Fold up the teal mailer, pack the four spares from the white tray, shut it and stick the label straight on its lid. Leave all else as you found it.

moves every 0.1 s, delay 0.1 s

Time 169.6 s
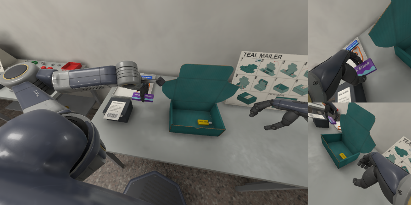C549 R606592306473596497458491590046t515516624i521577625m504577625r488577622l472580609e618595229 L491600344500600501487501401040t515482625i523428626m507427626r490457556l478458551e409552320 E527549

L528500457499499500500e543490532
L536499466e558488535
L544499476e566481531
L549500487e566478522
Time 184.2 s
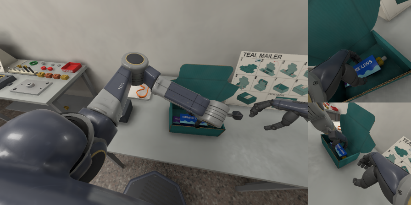C549 R606593306473596497458491590046t515516624i521577625m504577625r488577622l472580609e617595229 L554621326500600500490500401053t515489624i524421625m506421625r490457556l478458551e484554336 E527549

L499502500
hold
hold
Lt501494500i499503500m500503500
Lt500501500i500501500m500501500
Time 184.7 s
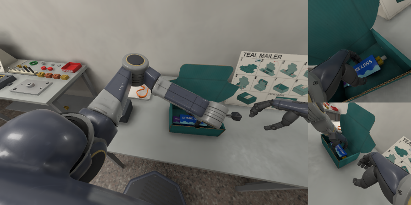C549 R606593306473596497458491590046t515516624i521577625m504577625r488577622l472580609e617595229 L554622326500600500490500401053t515489624i524421625m506420625r490457556l478458551e484555336 E527549

Lt500502500i500499500m500499500
Lt500502500i500497500m500497500
Lt500503500i500496500m500496500
Lt500506500i500491500m500492500r500501502l500501501
Lt500504500r501504503l501502505
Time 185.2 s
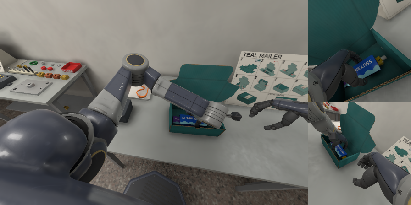C549 R606593306473596497458491590046t515516624i521577625m504577625r488577622l472580609e617595229 L554622326500600500490500401061t515493624i524417625m506417625r490457556l478458551e484555336 E527549

Lr500501505l500501503
Lr500501503l501502503
Lr500499505l501502503
hold
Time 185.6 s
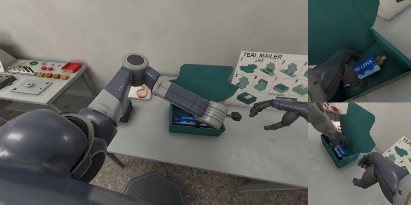C549 R606593306473596497458491590046t515516624i521577625m504577625r488577622l472580609e617595229 L554622326500600500490500401070t515496624i524411625m506411625r490459560l478460555e484555336 E527549

Lr500499503
L499495499r500500502l500500502
L499488499
L498476500r500501501
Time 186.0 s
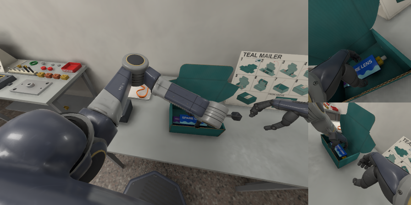C549 R606593306473596497458491590046t515516624i521577625m504577625r488577622l472580609e617595228 L554620326500600500490500401070t515496624i524411625m506411625r490459565l479462559e484554336 E527549

L498461500r500501501l500499501e495478499
L497458501500504500500
L493467503500512500500
L486478504500517500500
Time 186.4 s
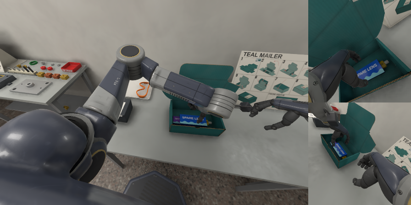C549 R606592306473596497458491590046t515516624i521577625m504577625r488577622l472580609e617595229 L553604326500600500485500401070t515496624i524411625m506411625r490460566l478461560e478545336 E527549

L476486503500519500500
L468491501500519500500e449495505
L462495500500518500500e444497501
L459498500500518500500e438503497
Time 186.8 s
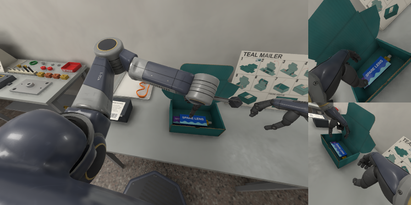C549 R606592306473596497458491590046t515516624i521577625m504577625r488577622l472580609e618595229 L544599327500600500461500408070t515496624i524411625m506411625r490460566l478461560e463543338 E527549

L457500500500519500500e433508491
L456500500500519500500e430512484
L456500500500518500500e431513476
L456500500499518500500
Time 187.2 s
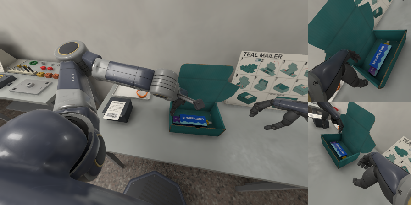C549 R606592306473596497458491590046t515516624i521577625m504577625r488577622l472580609e618595229 L524599328500600501433501425070t515496624i524411625m506411625r490460566l478461560e427547331 E527549

L457500500499518501500
L459500505500518501500
L462500512500519501500
L468501522500519500500
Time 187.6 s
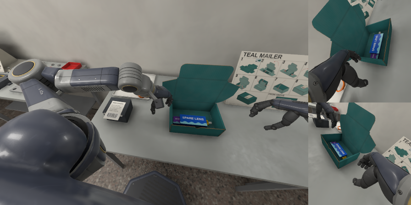C549 R606592306473596497458491590046t515516624i521577625m504577625r488577622l472580609e618595229 L505599329500600500415500447070t515496624i524411625m506411625r490460566l478461560e403557313 E527549

L475502534500519500500e486522483
L482503543501518500500e501516499
L487503549501517501500
L490504550500517501500
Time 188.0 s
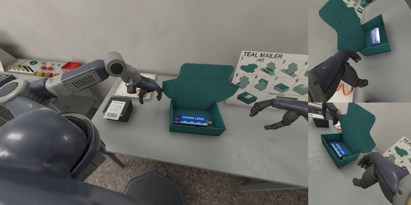C549 R606593306473596497458491590046t515516624i521577625m504577625r488577622l472580609e618595229 L496600346501600500404501472070t515496624i524411625m506411625r490460566l478461560e401565311 E527549

L490504551500517500500
L490503551501516500500
L490502551502516500500e528498527
L490503551501516501500e532495527
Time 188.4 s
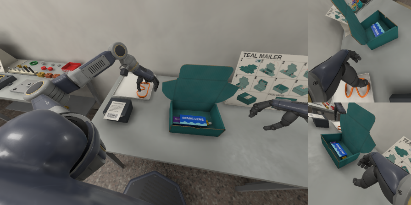C549 R606593306473596497458491590046t515516624i521577625m504577625r488577622l472580609e618596228 L492602366501600499400500493070t515496624i524411625m506411625r490460566l478461560e409569319 E527549

L490505550501515501500e538492529
L492507538501512500500
L496509518
L498507504
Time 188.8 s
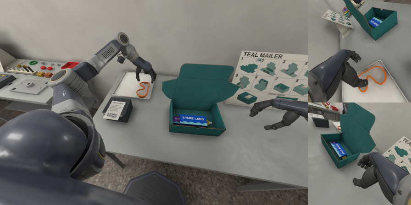C549 R606592306473596497458491590046t515516624i521577625m504577625r488577622l472580609e618595228 L488604387500600499401501517070t515496624i524411625m506411625r490460566l478461560e424566330 E527549

L498503499
hold
hold
hold
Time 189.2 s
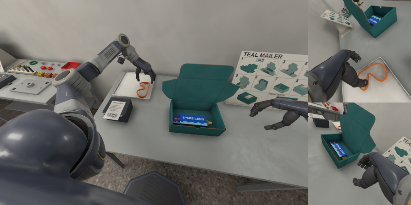C549 R606592306473596497458491590046t515516624i521577625m504577625r488577622l472580609e618595228 L488606387500600500401500516070t515496624i524411625m506411625r490460566l478461560e424567330 E527549

L501521501500499500500t500492500i500507500m500508500
L502540502500498500500t500488500i500512500m500512500
L501534501t500498500i500502500m500503500
L500518500t500495500i500502500m500502500r500500499l501500499e501505499
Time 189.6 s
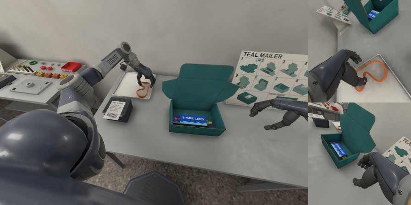C549 R606592306473596497458491590046t515516624i521577625m504577625r488577622l472580609e618595228 L488618388500600500401500515053t515488624i524419625m506420625r490460566l478461560e425573329 E527549

L500509499t500498500i500504500m500503500r499500500e501501500
L500504499t500496500i500505500r499500500
L500502499t500499500i500501500m500501500r500500501
Lt500494499i500502499m500503499r500500499
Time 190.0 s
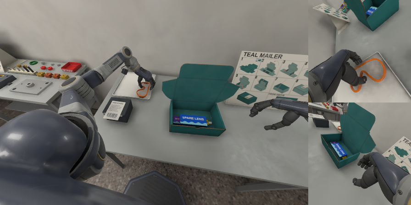C549 R606592306473596497458491590046t515516624i521577625m504577625r488577622l472580609e618595228 L488621388500600500401500515048t515486624i524422626m506422625r490460566l479461559e425574329 E527549

Lt500499500i500501500m500501500r501500500
Lt501495500i500504500m500503500r500500499
Lt500501500i500500501m500499500r500500501l500500501
Lt500501500i500499500m500499500
Lt500493500i500508500m500508500
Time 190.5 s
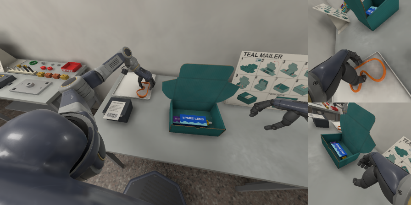C549 R606592306473596497458491590046t515516624i521577625m504577625r488577622l472580609e618595228 L488621388500600500401500515043t515482624i524424626m506424625r490460566l479461559e425574329 E527549

Lt500488500i500513500m500512500
Lt500489500i500513500m500512500
Lt500500499i500501500m500500499
Lt501495498i499501498m500500498r500500499l500500499
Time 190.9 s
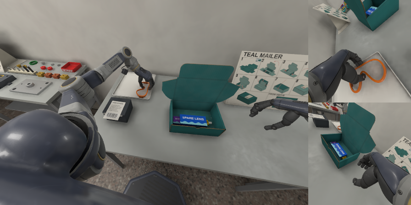C549 R606592306473596497458491590046t515516624i521577625m504577625r488577622l472580609e618595228 L488621388500600500401500515030t515477625i524432626m506432626r490460566l479461560e425574329 E527549

Lt501489497i499502498m500502498r500500497l500500497
Lt501488498i499505499m500504499l501500497
Lm500505499r500500497
Li500507499r500500497l501499497
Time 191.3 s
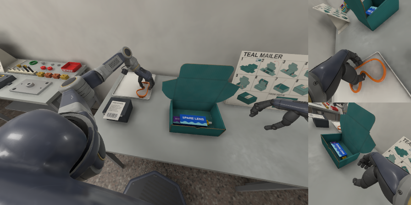C549 R606592306473596497458491590046t515516624i521577625m504577625r488577622l472580609e618595228 L488621388500600500401500515030t515476624i523431626m507431625r490460564l479461557e425574329 E527549

Lt501490498m499506498r500500497
L500496499r500500497l500500498
L500491499t501489498r500500497l500500498
L501478497500499500500
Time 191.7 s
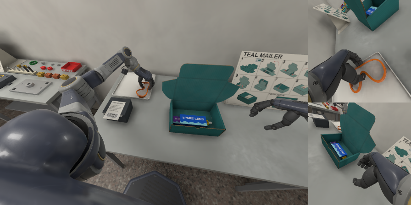C549 R606592306473596497458491590046t515516624i521577625m504577625r488577622l472580609e618595228 L488620388500600500401500515029t515476624i524432626m506431625r490460560l479460554e425573329 E527549

L504462495500496500500m500505499r500499498l500499498
L507453489500494500500e491478498
L509455479500492500500
L508466468500489500500r500499499l500499499
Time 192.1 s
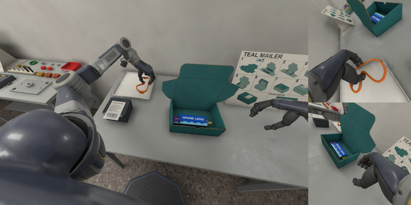C549 R606592306473596497458491590046t515516624i521577625m504577625r488577622l472580609e618595228 L490606386500600500400500510029t515476624i524432626m506431625r490460558l479459552e422567329 E527549

L507481458500487500500
L506492451500486500500e471498477
L507498448500486499500i499506498r499499499e473497476
L507500448499486499500e475494476
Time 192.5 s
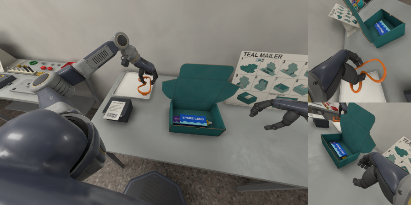C549 R606592306473596497458491590046t515516624i521577625m504577625r488577622l472580609e618595228 L494597366500600501401500488029t515476624i524432626m506431625r490459557l478458551e407564318 E527549

L507500448499486500500
L507500448500486500500
L507500448500486500500
L510500453499485500500e496479493
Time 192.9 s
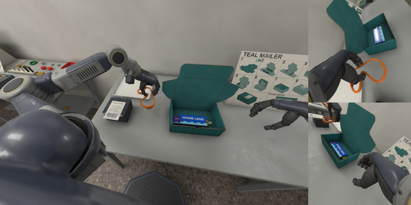C549 R606592306473596497458491590046t515516624i521577625m504577625r488577622l472580609e618595229 L497597343500600501406500467029t515476624i524432625m506432625r490458556l478458551e399559309 E527549

L517500463499483499500
L522500476499482499500
L526500487499482500500
L528500494499482500500e538482535
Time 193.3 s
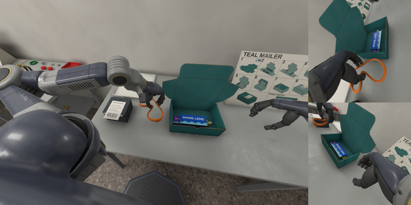C549 R606592306473596497458491590046t515516624i521577625m504577625r488577622l472580609e618595229 L503597330500600501415500447029t515476624i524432625m506432625r490458556l478458551e402550313 E527549

L529499499500482500500e545499539
L530499502500481499500e550504537
L530499502500481499500
L530499502500482500500
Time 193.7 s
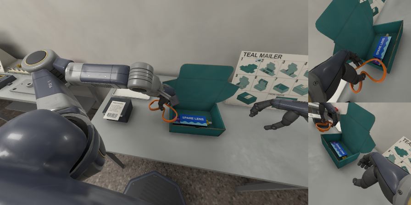C549 R606592306473596497458491590046t515516624i521577625m504577625r488577622l472580609e618595229 L518597330500600500436500423029t515476624i524432625m506432625r490458556l478458551e427546331 E527549

L530499502500482500500
L530500501500482500500
L530500502500482500500
L530500502500482500500e552493504
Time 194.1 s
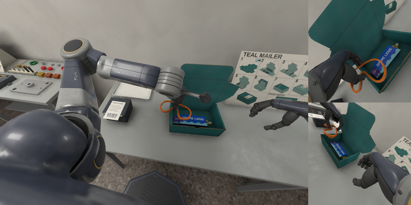C549 R606592306473596497458491590046t515516624i521577625m504577625r488577622l472580609e618595229 L532597331500600500459500409029t515476624i524432625m506432625r490458556l478458551e451542338 E527549

L531500501500482499500e551494500
L534503501501484499500
L539509500500487500500
L532510499500491500500
